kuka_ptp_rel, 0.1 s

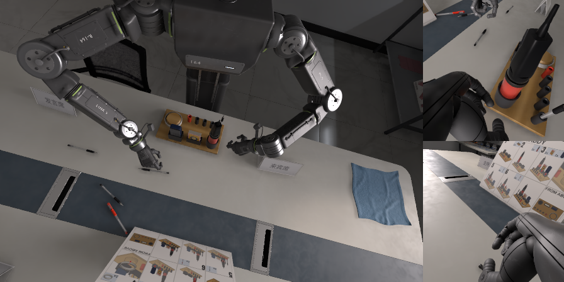R joints 76 59 -133 112 -38 -14 148, 381 -165 110, -15 47 -87, 94 33 1, 8, tips 14 24 90, 15 53 91, 5 36 62, -8 34 55, -18 33 50. L joints 13 55 -46 118 83 -70 4, 260 142 152, -70 -13 -71, -51 78 36, 11, tips 14 -23 90, 15 -56 91, 5 -36 62, -8 -33 56, -17 -33 50. Torso joints 829. Base. Camera 623 -45 935, -40 10 -91, -7 99 14

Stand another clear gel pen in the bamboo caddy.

R: PTP_REL {A1 -0.85, A2 -0.10, A3 0.38, A4 -0.05, A5 4.95, A6 -3.62, A7 -3.68}
R: GRIP(9.2)
L: GRIP(11.1)
